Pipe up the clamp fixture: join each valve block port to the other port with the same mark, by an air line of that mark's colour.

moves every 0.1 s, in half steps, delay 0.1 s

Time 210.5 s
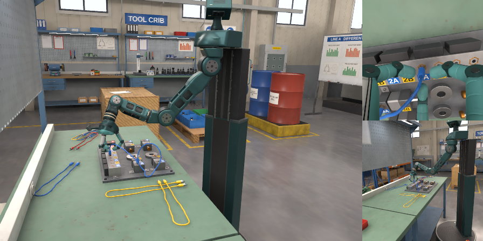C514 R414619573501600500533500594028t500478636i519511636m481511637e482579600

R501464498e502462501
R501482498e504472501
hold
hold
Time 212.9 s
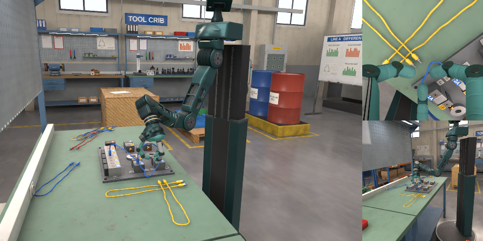C514 R475614527499600500437500578028t500478636i519511636m481511637e509582582

R512560527500480500500
R501532515500490500500
R498510506
hold
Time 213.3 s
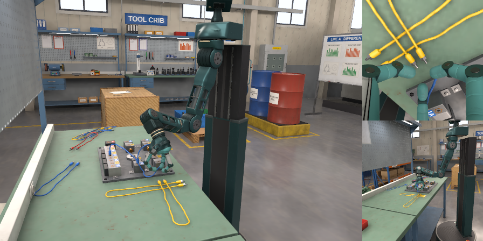C514 R480628533500600500425500566028t500478636i519511636m481511637e514586588

hold
R502480501500502500500t500502500i499499501m502499500
R502468501500506500500t500503499i498499499m503498498
R502492501500508500500t500501500i499499500m501499500
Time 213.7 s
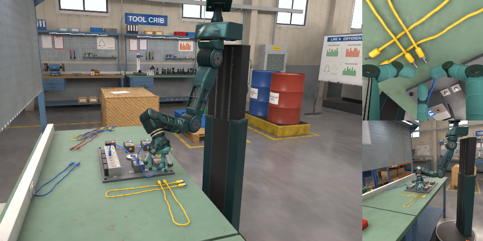C514 R480626533500600500426500567027t500478636i519511636m481511637e514586588

R502522501500506500500
R501524503
hold
hold
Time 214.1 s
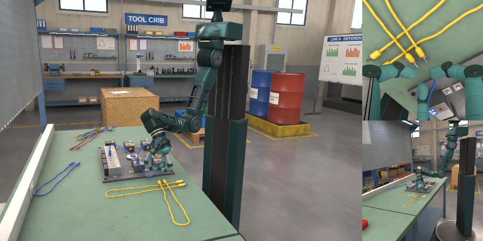C514 R480627533500600500429500570024t500480636i518510636m482510636e515586589

hold
Rm508495502
hold
Rm509495502
Rm506497502
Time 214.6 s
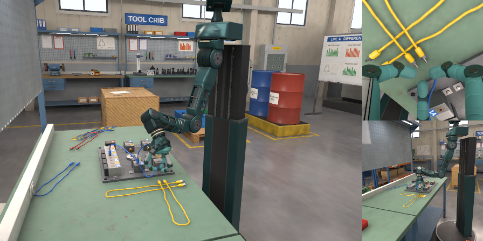C514 R480627533500600500429500570021t500479636i518510636m487507639e515586589

Rm502499504
Rm499500505
Rm497502505
Rm496502505
Rm496502505
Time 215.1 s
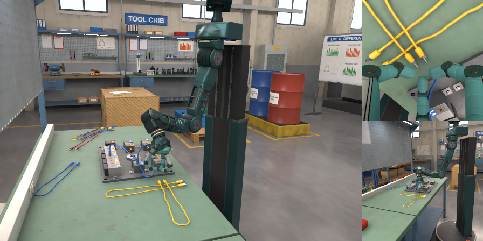C514 R480627533500600500429500570019t500479636i518510636m489506645e515586589

Rm496502505
Rm496503505
hold
R499504497
R492522491
R486540485501500498500
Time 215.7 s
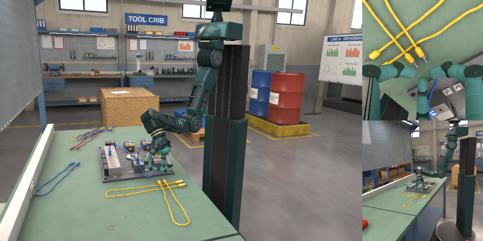C514 R480628533500600500429500570024t500479636i518510636m483510652e515586589

R490536491
R495524496
R500516500
R502510501
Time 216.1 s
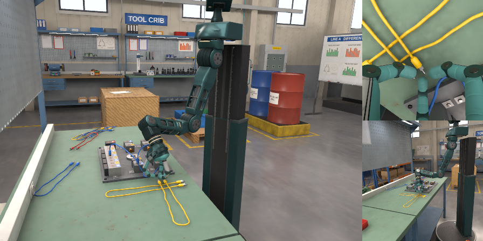C514 R478635531501600500429500570024t500479636i518510636m483510653e514585587

hold
R500502500
hold
hold
R493500489
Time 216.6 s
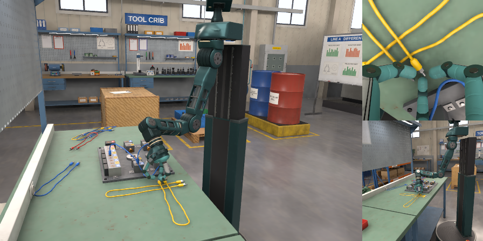C514 R478636531500600500429500570024t500479636i518510636m483510652e514585588

R487500481m499500500
R484500478
R484500478
R487500477
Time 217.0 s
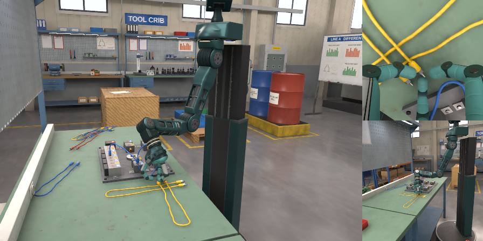C514 R476636528501600500429500570024t500479636i518510636m483510652e511584585

R486500479
R486500479
R484500478m501499500
R486500479
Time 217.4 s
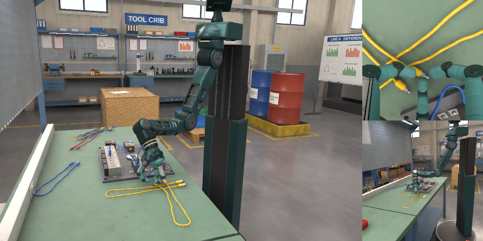C514 R473636523501600500429500570024t500479636i518510636m482510652e508581581

R488498479
R494484487
R499468497
R501460503
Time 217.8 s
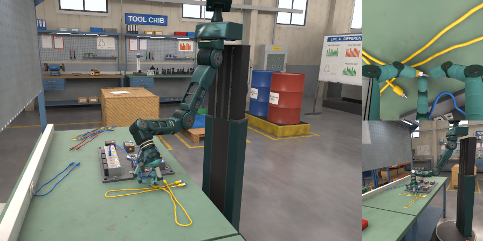C514 R471635519501600500429500570024t500479636i518510636m483510652e505579577

R501462504
R501478503
hold
R500500500m499500500
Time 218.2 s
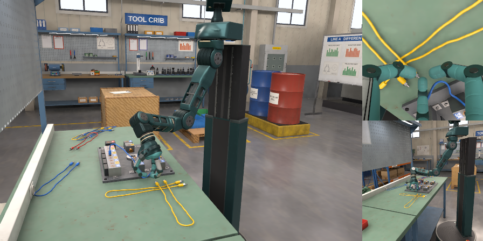C514 R471628519500600500429500570024t500479636i518510636m483510652e505579577

hold
R504496501t500499500i501501500m487508499
R518480508499502502500m486508489
R540466519497506501500m491505484
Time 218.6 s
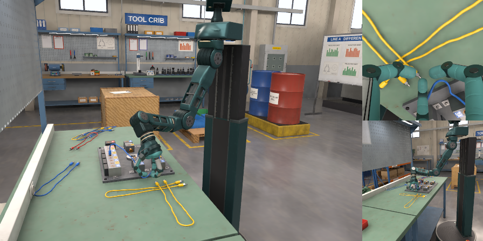C514 R472627520500600500429500570029t500479636i518510636m478513652e505579577

R571476534491516503500m497501487
R599496545483526507500m504498493
R611514551479530508500m508495498
R607522552479528508500t500504499i495497498m503498499
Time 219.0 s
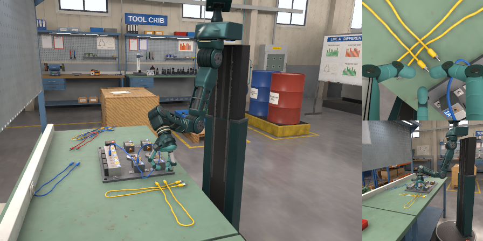C514 R488623527496600491439505579032t500478636i519511636m475515637e519587589

R584524540486520504500t500499500i500500501m501499500
R554524526495510503500t500499500i501500500m501500500
R525516513m503498500
Ri501501500
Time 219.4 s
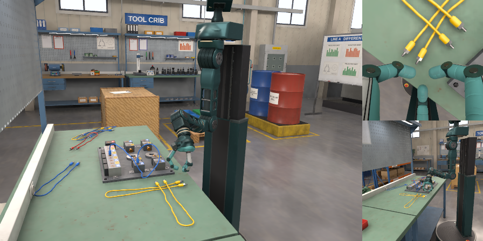C514 R504628536491598483449510586029t500478636i518510636m478513636e538591610

R501502498
hold
R499502497
R489514488
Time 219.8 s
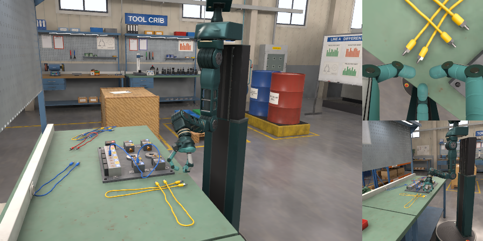C514 R504629535491598483449510586027t500478636i519511636m481511636e539591611

R480528477498500499500
R478536472
R479536474
R488528485500498500500
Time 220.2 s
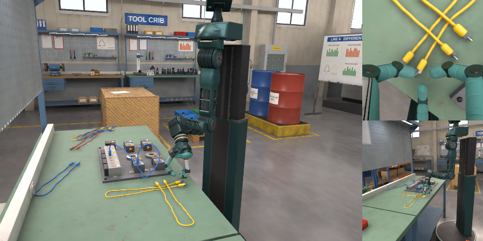C514 R501635530491598483449511586027t500478636i519511636m481511636e536591608

R495520496
R500514500
R502510501
R502506501
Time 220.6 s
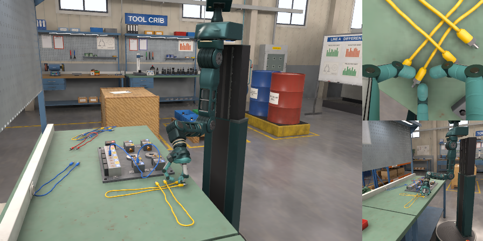C514 R500639529491598483449510585027t500478636i519511636m481511636e535591606

hold
hold
R500502500t500499501
hold
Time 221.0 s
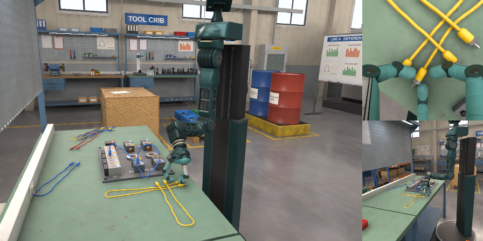C514 R500639529492598482449511585027t500479636i519511636m481511636e535591607

Rt500504501i496498500m504498500
hold
Rt500504500i496498500m504498500
Rt500504500i496498500m504498500
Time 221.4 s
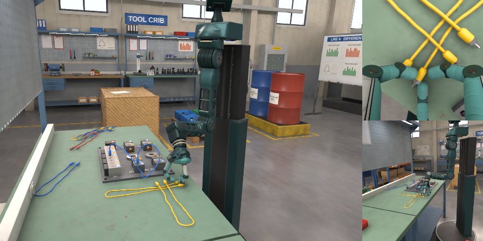C514 R500639529492598482449511585020t500482636i516509636m484509636e535591607

Ri496498500m504498500
Rt500498500i496498500m500500501
Rt500502498i496498497m504498497
Rt500506496i492496494m508495494
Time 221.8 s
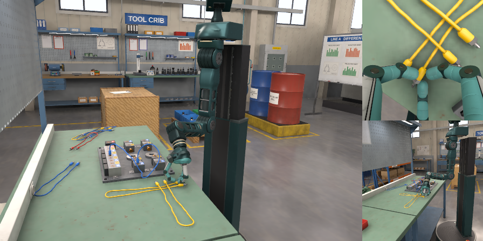C514 R500639529491598483449511585016t500483636i513507637m486508637e535591607

Rt500510494i489494491m512493491
Rm510494492
R500498500i490494492m509494493
R500494500i493495495m507495495
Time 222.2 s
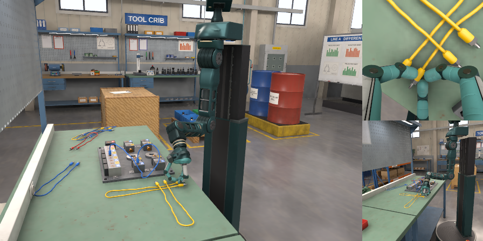C514 R500639529491598483449511585009t500482637i507504632m490506634e535591606

R503484492t500512492m506496496
R509472480500502500500t500509493i501501501m503497498
R520468458503506499500t500506495i505503503m499499500
R536474430506514496500m500498500
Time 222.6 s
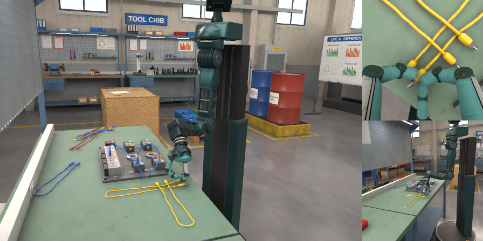C514 R501635526491598483450510586007t500483637i505503630m488507635e535591605

R545482408507522492500m502497499
R549490402509528490500t500505498i498499500m506495497
R550496401509532490500t500505498i496497499m507494496
R550498401509536490500t500506497i494497497m509494494
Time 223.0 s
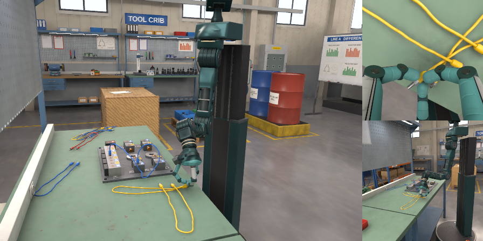C514 R511632507494599491466506594009t500486635i508504632m487508637e530589592

R550504405509534490500t500507496i495497497m510493493
R550512405507528492500t500508494m511492491
R541520419504520495500t500509493m512492490
R526526447501510496500i499500501m512492490
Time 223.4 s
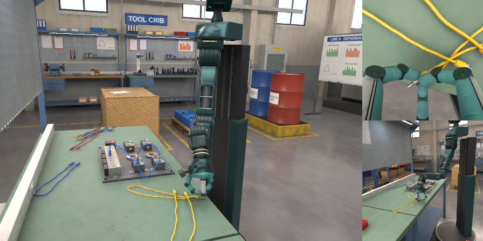C514 R523634486499600499489501599005t500486636i503502629m487507637e531583571

R512526477501504498500m512492490
R504520493t500508494i501501503m511492491
R500512500t500506495i504502505m508493493
Rm508493493
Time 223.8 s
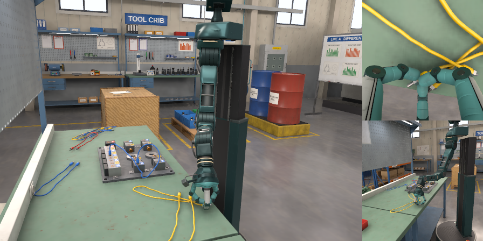C514 R525639481500600500492500600004t500486636i502501628m488507637e532579564

Rm508493493
Rm508493493
Rm508493493
Rm508493492
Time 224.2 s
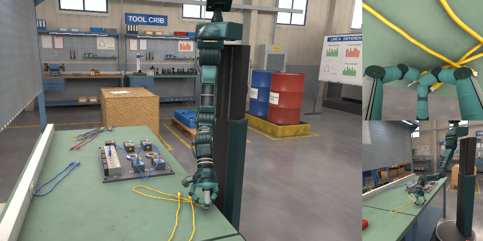C514 R525639481500600500492500600005t500486636i504502629m487507637e532579564

Rt500504497i501501502m505496496
Rt500501500i500500501m501500500
Rt500499500i501500500m499500500
Rt500498500i502501500m498501500
Rt500497499i503502500m498501499
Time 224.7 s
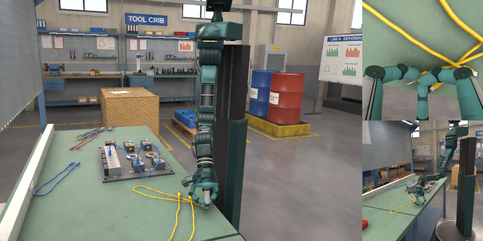C514 R525639481500600500492500600006t500485637i503502629m487508638e532579564

Rt500497500i503502501m498501500
Rt500496500i508505504m496502500
Ri509505505m497502500
Rt500498500i509505505
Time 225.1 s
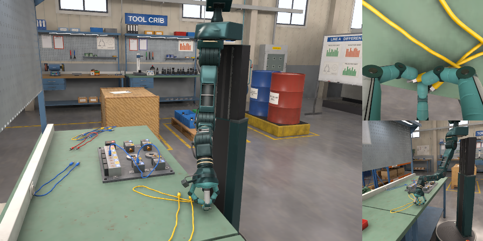C514 R525639481500600500492500600014t500482636i508504630m484509637e532579564

Ri507504504
Ri506504504
Ri503502502
R500492500
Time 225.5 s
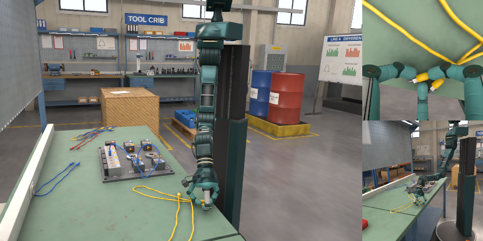C514 R525639481500600500492500600024t500480636i517510635m482510637e532579564

R500476500
R506460506
R520446515
R524452516
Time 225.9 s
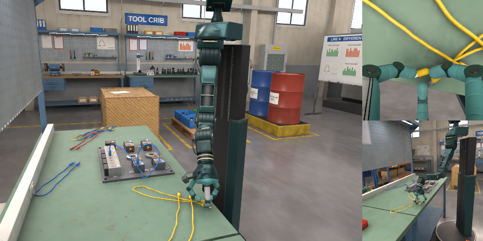C514 R526634481500600500492500600025t500480636i518510636m482510637e532579565

R514476509
R503494503
hold
hold
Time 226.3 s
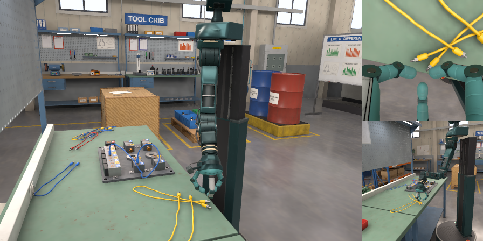C514 R529628484500600500492500600025t500480636i518510636m482510637e533580567

hold
R485480512500498500500t500498500m499501499
R468462527500492500500
R447472546500474500500
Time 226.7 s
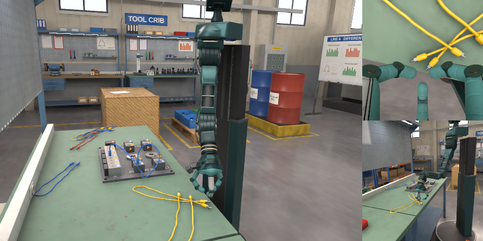C514 R528626485500600500492500600025t500479636i518510636m482510637e533580567

R430494559500458500500
R421508567500452500500
R424516564500452500500
R439522551500466500500
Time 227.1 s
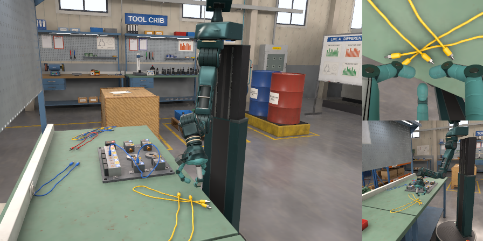C514 R514623496500600499466501594027t500478636i518510636m481511636e526583574

R458524537502484501500
R479516520
hold
hold
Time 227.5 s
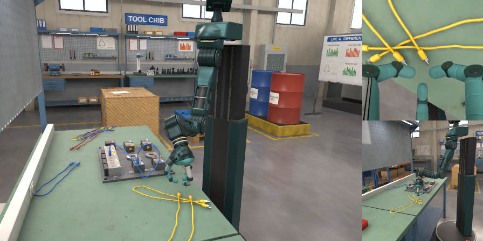C514 R504628505500600500451501587027t500478636i518511636m481511636e523585579

hold
R498516493500498500500
R496534486500496500500
R495542484500496500500
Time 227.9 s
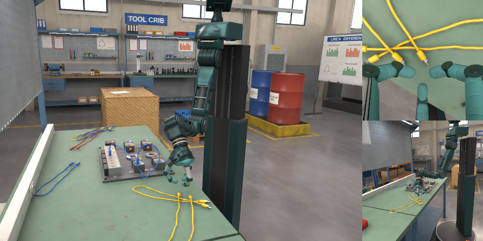C514 R503629504500600500450500587027t500478636i518511636m481511636e522584578

R497540484499496502500
R497532491
R499522497
R500514500
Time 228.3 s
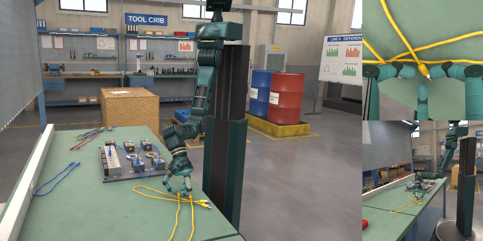C514 R503637501499600500448500585027t500478636i518511636m481511636e522583576

R500510500
hold
hold
hold
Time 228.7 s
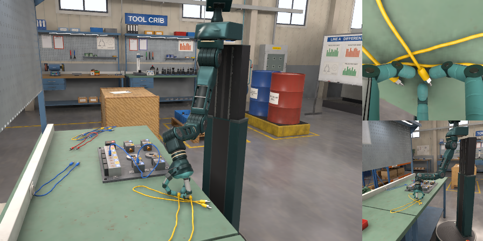C514 R503640501499600500448500585027t500478636i518511636m481511636e522583576

Rt500505500i496498500m504498500
hold
Rt500505500i496497500m504498500
Rt500504500i496497500m504498500
Rt500504500i496497500m504498500
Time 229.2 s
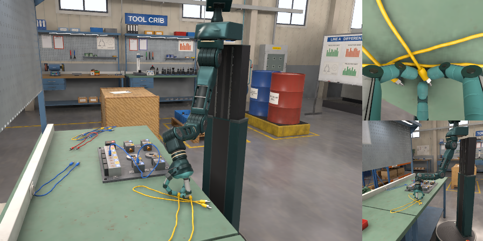C514 R503640501499600500448500585019t500482636i515509637m484509636e522583576

Rt500500499i498499498m502499499
Rt500503496i493496494m506496495
Rt500507494i489493491m511494491
R500498500t500508494i488493490m512493490
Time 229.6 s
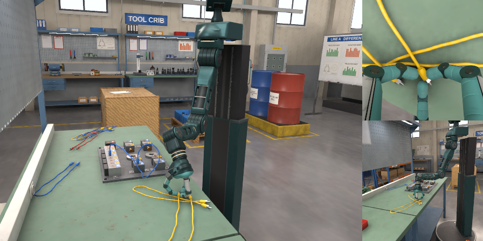C514 R503640501499600500448500585016t500484636i514508636m486508637e522583576

R500492500t500507496i488493491m511493491
R496478505501494498500t500505497
R490462511501484498500i488493492m510494492
R470450515502472501500
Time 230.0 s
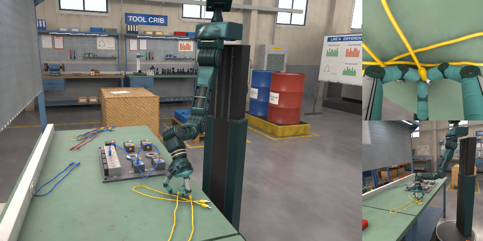C514 R502638502500600500446500584013t500487634i514508635m487507635e521583576

R445444520502460501500
R421452522502454501500
R402474522502454501500
R392490521502456501500
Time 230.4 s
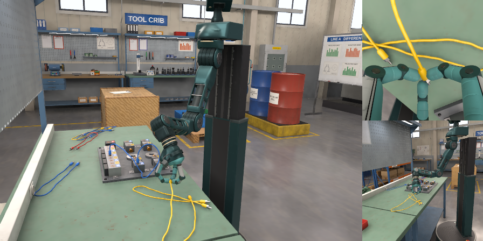C514 R491627506499600500425499567013t500487634i514508635m487507635e514580572

R391494523501458503500m511495492
R394498533499456502500m511495492
R401506543499454502500m511495492
R417522555499452502500m511495492
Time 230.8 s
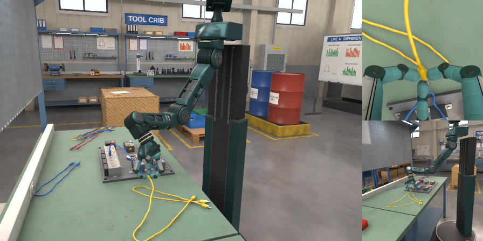C514 R467625511498600500408498538013t500487634i514508636m487507635e497569566

R436546561497452503500m511495492
R460558552497460503500m511495492
R484552530497470503500i487493491m511495492
R496538511497482503500m511495492
